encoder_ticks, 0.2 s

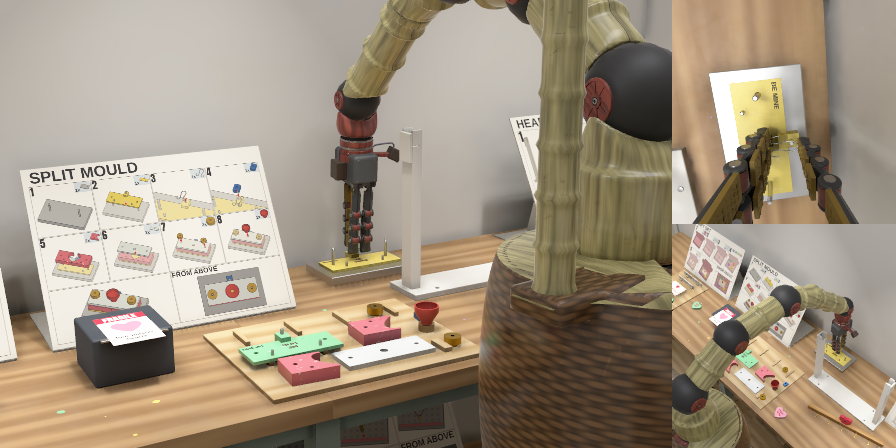R joints 9 55 19 57 0 45 -90, 795 -124 61, 6 -1 -100, 98 -17 7, 31. Torso joints 262. Camera -741 958 604, 80 -54 -26, -56 -83 -1
2153,2676,2264,2692,2048,2560,1029,31,262

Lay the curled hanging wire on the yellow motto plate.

2153,2680,2266,2691,2048,2556,1028,28,262
